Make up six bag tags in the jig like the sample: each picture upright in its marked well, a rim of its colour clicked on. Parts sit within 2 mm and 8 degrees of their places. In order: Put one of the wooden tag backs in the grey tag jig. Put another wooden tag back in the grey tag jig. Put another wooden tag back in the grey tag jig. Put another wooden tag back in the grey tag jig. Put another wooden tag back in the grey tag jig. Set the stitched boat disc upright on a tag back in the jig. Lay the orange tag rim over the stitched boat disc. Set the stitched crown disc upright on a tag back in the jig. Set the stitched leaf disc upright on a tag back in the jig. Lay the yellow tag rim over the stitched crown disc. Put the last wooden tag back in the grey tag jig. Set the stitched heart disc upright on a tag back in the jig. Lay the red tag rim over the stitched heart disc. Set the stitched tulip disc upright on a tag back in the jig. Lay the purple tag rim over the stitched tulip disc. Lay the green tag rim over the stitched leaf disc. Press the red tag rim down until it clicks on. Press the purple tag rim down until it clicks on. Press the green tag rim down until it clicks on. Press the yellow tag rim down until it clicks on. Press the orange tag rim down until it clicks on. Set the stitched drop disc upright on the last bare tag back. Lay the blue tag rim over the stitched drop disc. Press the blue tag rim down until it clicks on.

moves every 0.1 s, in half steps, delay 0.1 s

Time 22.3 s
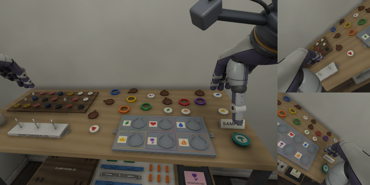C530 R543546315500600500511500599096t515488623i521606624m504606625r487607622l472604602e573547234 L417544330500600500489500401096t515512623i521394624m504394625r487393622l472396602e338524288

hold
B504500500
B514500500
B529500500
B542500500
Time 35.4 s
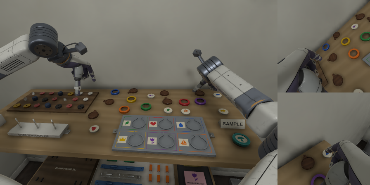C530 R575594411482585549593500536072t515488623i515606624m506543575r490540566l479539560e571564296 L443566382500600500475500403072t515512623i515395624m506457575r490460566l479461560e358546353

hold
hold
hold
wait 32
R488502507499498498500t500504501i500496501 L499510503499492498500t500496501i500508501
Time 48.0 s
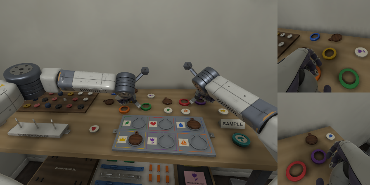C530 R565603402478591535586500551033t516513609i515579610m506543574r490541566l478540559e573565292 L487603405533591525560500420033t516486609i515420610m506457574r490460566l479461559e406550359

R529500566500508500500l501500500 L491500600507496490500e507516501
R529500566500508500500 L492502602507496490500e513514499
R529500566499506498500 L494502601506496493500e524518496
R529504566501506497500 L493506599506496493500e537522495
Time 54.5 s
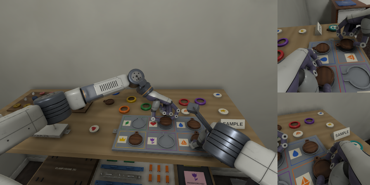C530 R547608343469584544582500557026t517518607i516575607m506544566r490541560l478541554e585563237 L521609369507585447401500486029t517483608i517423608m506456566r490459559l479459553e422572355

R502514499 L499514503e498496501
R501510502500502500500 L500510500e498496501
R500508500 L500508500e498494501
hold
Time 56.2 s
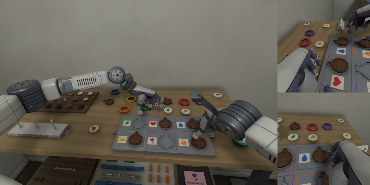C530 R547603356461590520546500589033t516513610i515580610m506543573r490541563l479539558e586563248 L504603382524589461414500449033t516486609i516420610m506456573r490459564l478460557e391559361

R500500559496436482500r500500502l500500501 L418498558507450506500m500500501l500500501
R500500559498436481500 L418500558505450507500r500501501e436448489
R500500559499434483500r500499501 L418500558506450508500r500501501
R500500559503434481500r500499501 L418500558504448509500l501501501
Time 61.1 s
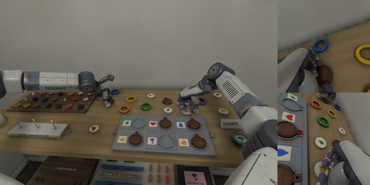C530 R548608389496600495422500562008t516524605i519551606m507543570r490540562l479539556e569568299 L453615422526597502510500400028t516482607i516422608m506456567r490458559l478459554e371547357

hold
Rt501504501
Rt501505500
R500500500t501505500
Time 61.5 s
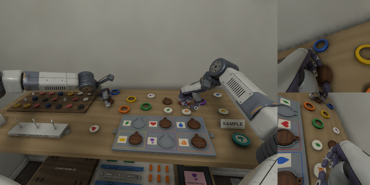C530 R548605388496600495426500567003t517529607i519551607m507543574r490540566l479539560e571567296 L453614422526597502510500400028t516482607i516422608m506456567r490458559l478459554e371547357

Rt500505500
R500496500t500497500i498515501
R501494502502496499500t499486500i497524500
R500492504504492498500
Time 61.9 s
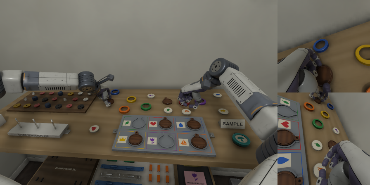C530 R548604388496600495425500566011t517528607i518564608m507543574r490540566l479539560e571566296 L453614421526597502510500400028t516482607i516422608m506456567r490458559l478459554e371547357

R501494506505490496500t499491501
R501498508507488495500t499497500
R501500508507486495500
R501500508505486496500
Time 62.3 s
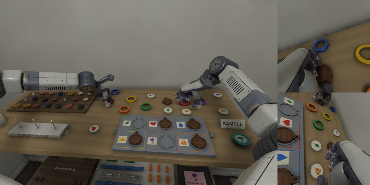C530 R549603389499600499420500560026t516519607i516575607m507543574r490540566l479539560e569566298 L453614421526597502510500400028t516482607i516422608m506456567r490458559l478459554e371547357

R502500505505486496500
R502500504507486495500 L500496500
R500500500507486495500 L500484500
R500500500507488497500 L505470496500504500500
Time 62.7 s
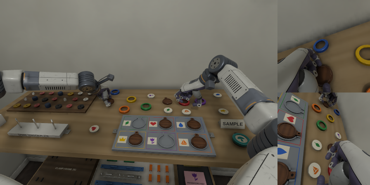C530 R549603390502600503415500552026t516519607i516575607m507543574r490540566l479539560e568566299 L453614422526597502510500400028t516482607i516422608m506456567r490458559l478459554e371547357

R500500500507488497500 L514452483500516500500
R499500498505488498500 L527448466500530500500
R499500498504488498500 L546462445500544500500
R500500500504492498500 L558482433500554500500t499496499i501504499e497490497
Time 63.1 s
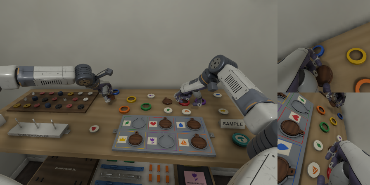C530 R549603390504600508410500543026t516519607i516575607m507543574r490540566l479539560e568567299 L458604414526597497489500401028t516482607i516422608m506456567r490458559l478459554e369544356

L564494426500560500500e504496500
L564498426500560500500e508504503
L565500424499560498500e516510506
L564500426499558498500
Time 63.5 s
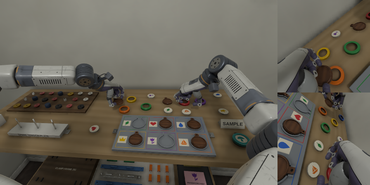C530 R549603390504599509409500542026t516519607i516575607m507543574r490540566l479539560e568567299 L472603398522597487448500414028t516482607i516422608m506456567r490458559l478459554e371544357

L564500426500558500500
R500502500 L564502426500558500500
R500508500 L564504426500560500500
R500514500 L559508430500556500500
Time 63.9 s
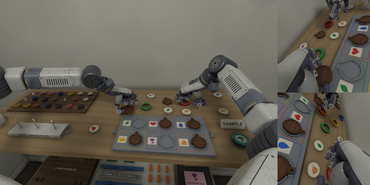C530 R549604390504599509409500542026t516519607i516575607m507543574r490540566l479539560e568567299 L485603382514597479417500444028t516482607i516422608m506456567r490458559l478459554e378549359

R500524500 L549518443500546500500
R500526500 L535524461499534498500e531526506
R500516500 L516516482e514514503
L504506494500504500500
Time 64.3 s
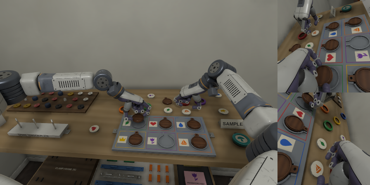C530 R549608390504599509409500542026t516519607i516575607m507543574r490540566l479539560e568569299 L493607373509597476406500466028t516482607i516422608m506456567r490458559l478459554e385554360

hold
hold
R498506496 L498510496
R498514495 L497520493
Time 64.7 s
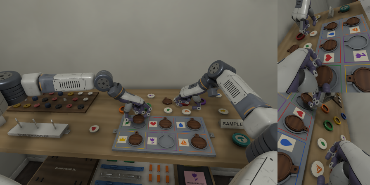C530 R549609390504599509409500542026t516519607i516575607m507543574r490540566l479539560e568569299 L493608373509597476406500466028t516482607i516422608m506456567r490458559l478459554e385554360

R498522495 L497522493
R499526498 L499514498
R500524500 L500510500
R500518500 L500508500
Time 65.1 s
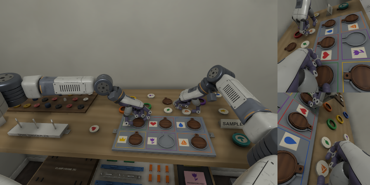C530 R549614389504599509409500542026t516519607i516575607m507543574r490540566l479539560e569572298 L492611372509597476406500466028t516482607i516422608m506456567r490458559l478459554e385556361

R500508500
L500502500500502500500
hold
hold
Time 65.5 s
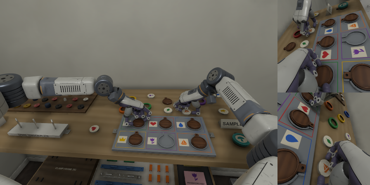C530 R549615389504599509409500542026t516519607i516575607m507543574r490540566l479539560e569572298 L492612372509597476406500467028t516482607i516421608m506456567r490458559l478459554e385556361

Rt501505499i501495500 L500500500t501497500i500503499
L500498500t500499500i500501500
Ri500495500 L500488500t500501500i500499502
R500498500t500499500i500499500 L500474500500498500500t499503501i499497505
R500488500t499501500i500497499m500500498r500500498l500500498e502486504 L496460506500496500500t499505504i500496506
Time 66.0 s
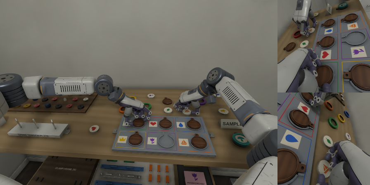C530 R549615389504599509409500542022t517521606i517572608m507543574r490540566l479539560e569572298 L492610372509597476406500467029t516482607i516421609m506456567r490458559l478459554e385555360

R499474498499502498500m500500497r500500497 L493458514500492500500t499505505i499498503m500500504r500501503l500500502
R500456491499514498500t500503499i500496499m500500497l501500497 L486472523500486500500m500500505r500501505l500500503
R499446483500528500500t500504499m500500497r500500497 L482488528500482500500m500500506l500500502e483484496
R501454471501544502500m500500497r500500497l501501498 L481498530500482500500r500501503l500500502e481484495
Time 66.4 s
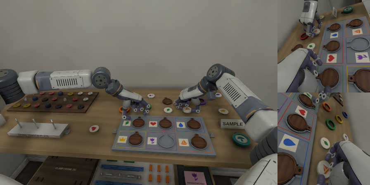C530 R549608388505599508412501548022t516521607i517572608m507543571r490540563l479539557e572568294 L490603375510597476409500460036t515488612i515418613m506457571r490459563l478459556e382551360

R498474461500554500500m500500497l500500498 L481500530500482500500r500500502
R499490457500560500500m500500497r500501498l500501498 L481500530500482500500m500500501
R497496458501562502500 L481500530500482500500l501500501
R497500458501562502500 L481500532500482500500r500500501
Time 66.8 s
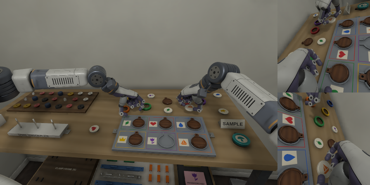C530 R549603380509599506438501578022t516521607i517572608m507544567r490540560l479540555e580565280 L486603382514597478415500448036t515488612i515418613m506457574r490460565l478459558e379549359

R497500458501562502500r499501499l500500499 L481500532500480500500l501501501
R497502458499562503500 L481500530500480500500
R497500458498562501500 L479502531501482502500
R499500457498564501500e505488482 L480500533501482502500l500501501
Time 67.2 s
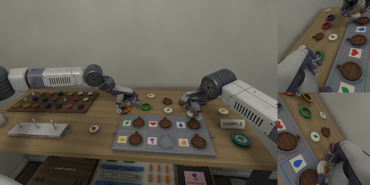C530 R548603371510599502478500598022t516521607i517572608m507544566r490541559l478540554e583564271 L482603388517596480423500436036t515488612i515418613m506457574r490460566l479460559e376548359

R499500457500564500500e502488490 L481500532500482500500
R498500460500562500500 L481500530500482500500
R498500460498562501500 L481502530500482500500
R498500460499562503500 L481506530500482500500
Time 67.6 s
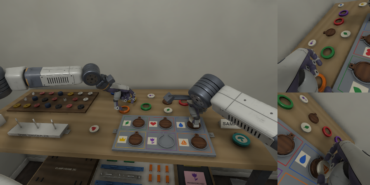C530 R548603362511599498524500597022t516521607i517572608m507544566r490541559l478540553e583562270 L478603395519597482432500426036t515488612i515418613m506457574r490460566l478461560e374547358

R498500460498562501500 L482512530500482500500e497492497
R499502457498562501500 L484520524500484500500
R499502457498562501500e491494528 L488526518500488500500
R497500458498562501500 L493520510
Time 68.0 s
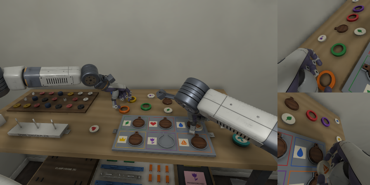C530 R548603352508600494565500576022t516521607i517572608m507544566r490541559l478540553e582562274 L475606401521596484442500419036t515488612i515418613m506457574r490460566l478461560e374547358

R496502460498560501500
R498512466498550501500e491500524
R500520474497538499500e495490518
R501516487497522499500e495488513
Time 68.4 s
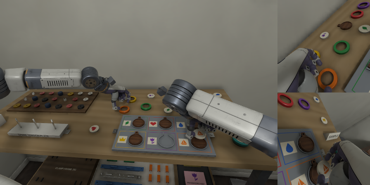C530 R547604344505600492589500545022t516521607i517572608m507544566r490541559l478540553e580562278 L474608402521597485443500418036t515488612i515418613m506457574r490460566l478461560e374547358

R499506498498508501500e498496505
R498500501
hold
R500502500 L500502500
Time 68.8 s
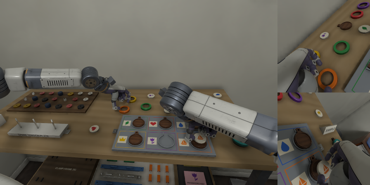C530 R547606343504599491592500539022t516521607i517572608m507544566r490541559l478540553e580561279 L474608402521597485443500418036t515488612i515418613m506457574r490460566l478461560e374547358

R501510502500502500500 L502506499
R502518504500504500500e498498505 L504512498
R502520504500504500500e498494505 L504522498
R501514502e499492503 L502526499
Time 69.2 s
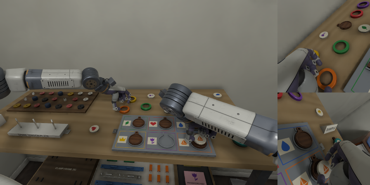C530 R547608344504599490593500538022t516521607i517572608m507544566r490541559l478540553e580561280 L475610402521597485443500418036t515488612i515418613m506457574r490460566l478461560e375548358

R500510500 L500524500
R500508500 L500516500
L499510498
hold
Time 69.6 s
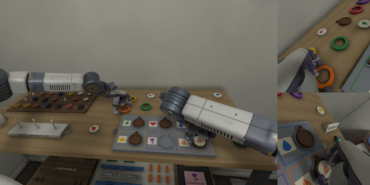C530 R547610344504599490593500537022t516521607i517572608m507544566r490541559l478540553e580561280 L475614402521597485443500418036t515488612i515418613m506457574r490460566l478461560e375550359

hold
Lt501501500
Rt500502499i501497499 Lt502496495i501505494
R500500500t500501500i500499500
R500496500t500499500i500501500 Lt500497497i500502497
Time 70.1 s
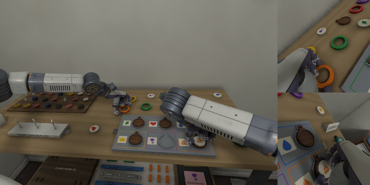C530 R547610344504599490593500537022t516521607i517572608m507544566r490541559l478540553e580561280 L475614401521597485443499418033t516486609i516420610m506457574r490460566l478461560e375550359

R500488500t500497500i500503500 Lt499500502i500502502r500500499l501500499
R501476502i500503500e498480501 Lt498499503i500503503m500500497r500500497l501500497
R508466508503502501500t500499500m500500503r500500502l500500502e499466498 Lt499498501i500505500
R516464517505502502500m500500505r500501503l501498503e501470493 L500496500t501496498i501504498m500500497r500500497
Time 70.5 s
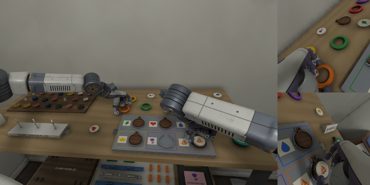C530 R548606345504600491593500537026t516518607i517575608m507543567r490541560l478540554e580557280 L475614401521597485443500418033t515486610i515421611m506457572r490460564l479461557e375550359

R527478527505502502500m500500506r500500504l501498503 L500488500m500500497r500500497l500500498
R538492536508502503500l501499503 L504474498m500500497l500499498
R542498541511502504500m500500503r500500502 L517456488502502499500t500496499m500500497r500499497
R542500541510502502500r500500502 L534446474500504500500m500500497l500499498
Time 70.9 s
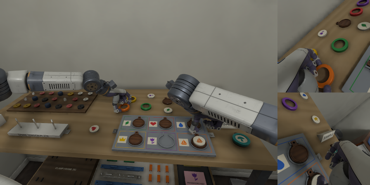C530 R555603352501600496593500535026t516519607i517575608m507543573r490541564l479539558e580556278 L476609400521597485442500418032t516485608i516421609m506456568r490460561l479460555e375548358

R539500540510504502500l500500501 L559458455500508500500e540468502
R539500540510504502500l500500501 L576478438501512502500e554476505
R542502541511502504500r500499501 L586492432501512502500e563488505
R542502541511502504500 L588498431500512500500e567494503
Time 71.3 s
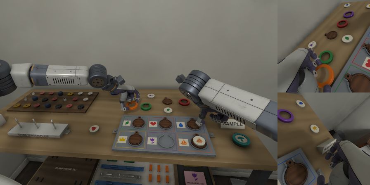C530 R562603359499600502594500533026t516519607i517575608m507543574r490541565l479539559e580556278 L488603391520597484437500422032t516485608i516421609m506456566r490459560l478460554e382543359

R542500541510504502500r500499501 L586500432499512498500e568494501
R539498540510504502500 L584500433499512498500e569496498
R539498540510502502500 L584500433500510500500e576498495
R541500539510502502500 L586500432500510500500e579500492
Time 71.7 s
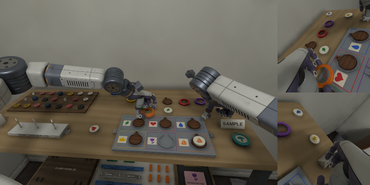C530 R572603370497599510595500531026t516519607i517575608m507543574r490540566l479539559e580557279 L509603374518597482430500428032t516485608i516421609m506456566r490459560l478460554e401542359

R541500539510504502500 L586500432500512500500e578502488
R539500540510504502500 L584502433499512498500e576504484
R539500540510502502500 L584502433499512498500e579510481
R539500540510502502500 L586500432500512500500e579536481
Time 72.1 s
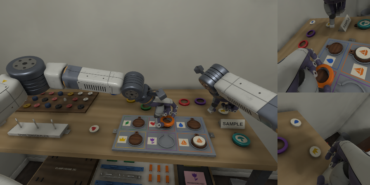C530 R580603378495599516596500529026t516519607i517575608m507543574r490540566l479539559e579558282 L527603360517596480424500435032t516485608i516421609m506456566r490459560l478460554e418543355

R542506541512504501500 L586500432500512500500e574558481
R539514540510504502500 L580502434500510500500e576564475
R531524532508502503500 L568506446499508498500e567546473
R523528523507502501500 L549512461501506497500e547526477
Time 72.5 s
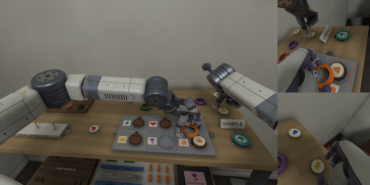C530 R588606387493597523596501527026t516519607i517575608m507543574r490540566l479539559e577559286 L544604346515596478419499441032t516485608i516421609m506456566r490459560l478460554e433554350

R512518512e498518505 L526510480e519510488
L508504492500502500500e507502495
Le500502500
hold
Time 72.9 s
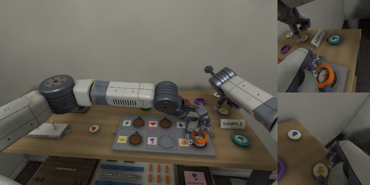C530 R590608389493597524596500527026t516519607i517575608m507543574r490540566l479539559e577561286 L547605343515596478418500442032t516485608i516421609m506456566r490459560l478460554e437556348

hold
R501510502 L502512499503500501500
R500516504 L504520498505500502500e509516496
R499524503 L503520497505500502500e507524497
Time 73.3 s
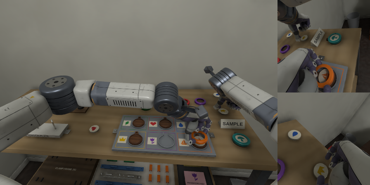C530 R590610389493597525596500527026t516519607i517575608m507543574r490540566l479539559e576562287 L547607343514597480418500442032t516485608i516421609m506456566r490459560l478460554e437557348

R500526500 L501516497e502522499
R500522500 L500512500e503512501
R501516502 L500508500e501506502
Le500502500
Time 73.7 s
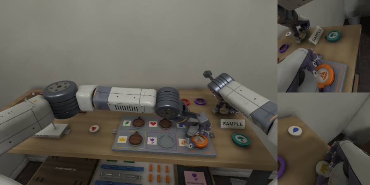C530 R590614389493597525596500527026t516519607i517575608m507543574r490540566l479539559e576564287 L547610343514597481418500442032t516485608i516421609m506456566r490459560l478460554e438561348

hold
hold
Rt500505500i500495500 Lt500498500i500503499r500499499
L500496500t500499500i500501500r500499500
Ri500495500 L500486500t500501502i500499502r500501500
